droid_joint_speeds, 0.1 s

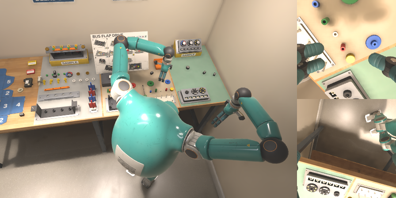R joints 2 132 20 126 -49 75 62, 290 -301 245, 0 0 -100, -93 36 0, 126, tips 0 -75 146, 12 74 147, -12 74 147. L joints 93 65 -75 113 -82 86 81, 414 178 137, 0 0 -100, 97 24 0, 57, tips 0 38 136, 12 -37 137, -12 -37 137. Torso joints 485. Base. Camera -443 -192 1217, 49 26 -83, 58 -81 8

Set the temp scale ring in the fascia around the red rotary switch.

[0.00, 0.00, 0.00, 0.00, 0.00, 0.00, 0.00, 0.00, 0.000, 0.000, 0.000, 0.000, 0.000, 0.000, 0.000, 0.000, 0.000, -0.20, 0.78, 0.09, 0.42, 0.11, -0.04, -0.09, 0.55, 0.000, 0.000, 0.000, 0.000, 0.000, 0.000, 0.000, 0.000, 0.000, 0.000, 0.000, 0.000, 0.00]
